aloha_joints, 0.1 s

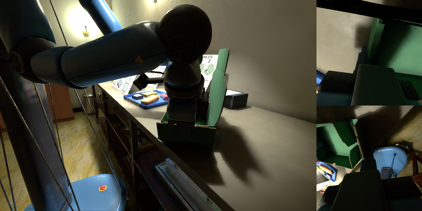R joints 20 13 91 28 -106 -1, 507 -268 96, 10 44 -89, -18 -87 -45, 0. L joints -18 29 59 0 -88 6, 577 58 31, 0 0 -100, -20 -98 0, 13. Torso joints 738. Base. Camera 457 -604 272, -3 95 -32, 100 3 0
[-0.309, 0.499, 1.036, -0.003, -1.538, 0.105, 0.14, 0.355, 0.220, 1.588, 0.482, -1.845, -0.025, 0.00, 0.738, 0.000, 0.000, 0.000]

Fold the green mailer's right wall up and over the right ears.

[-0.309, 0.501, 1.028, 0.000, -1.530, 0.106, 0.00, 0.233, 0.221, 1.660, 0.336, -1.873, 0.076, 0.00, 0.738, 0.000, 0.000, 0.000]
